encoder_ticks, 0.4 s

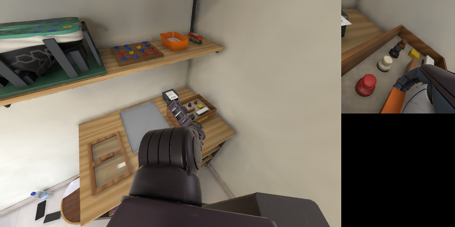R joints -22 33 56 65 0 -73 92, 50 -670 78, 8 -9 -99, -78 -63 0, 46, tips 13 9 104, 20 67 105, 5 67 105, -9 36 47, -18 35 42. Torso joints 896. Base. Head -83 49. Camera 58 -82 754, 8 -65 -75, -99 -12 0
1795,2428,2681,2788,2048,1219,3096,46,13,9,104,20,67,105,5,67,105,-9,36,47,-18,35,42,896,0,0,2048,1104,2602

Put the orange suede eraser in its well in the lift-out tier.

1768,2371,2697,2843,2026,1299,3159,31,14,20,103,19,62,105,5,62,104,-9,36,47,-18,35,42,897,0,0,2048,1104,2602
